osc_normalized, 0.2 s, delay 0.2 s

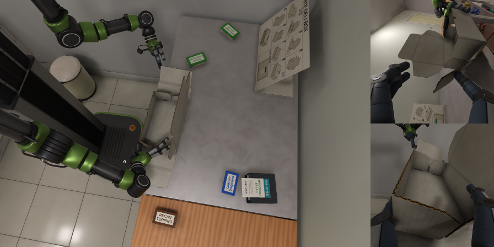R 473 -110 50, 33 92 -21, 87 -21 45, 126, tips 0 -77 145, 12 74 146, -12 93 135. L 462 220 143, 50 -86 3, -1 -4 -100, 87, tips 0 52 145, 12 -52 147, -12 -52 147. Base. Camera 675 -381 1084, -6 33 -94, 99 14 -2

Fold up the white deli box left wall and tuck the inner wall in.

[0.001, 0.002, 0.000, 0.000, 0.000, 0.000, -1.00, 0.000, 0.000, 0.000, 0.000, 0.000, 0.000, 0.000, 0.000, 0.000, 0.039, -0.155, -0.021, -0.157, 0.016, -0.002, -0.38, 0.000, 0.000, 0.000, 0.000, 0.000, 0.000, 0.000, 0.000, 0.000, 0.000, 0.000, 0.000]
